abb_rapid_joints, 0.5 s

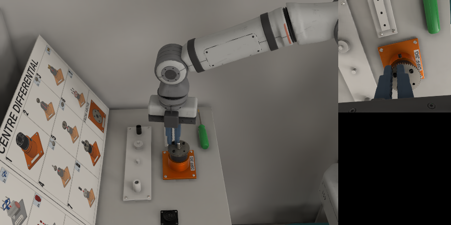R joints 6 22 92 0 66 91, 595 -54 78, 0 0 -100, -99 12 0, 7. Torso joints 250. Base. Camera 595 675 794, 1 -76 -65, -100 0 -2
MoveAbsJ [5.8,21.8,92.2,0.1,66.0,91.0], vmax, fine, tool0;
g_MoveTo 6.9;
Set_torso [249.5];
Set_base [0.0,0.0,0.0];

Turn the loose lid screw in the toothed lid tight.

MoveAbsJ [5.5,22.4,91.2,0.1,66.3,41.9], vmax, fine, tool0;
g_MoveTo 9.5;
Set_base [0.1,0.0,0.0];
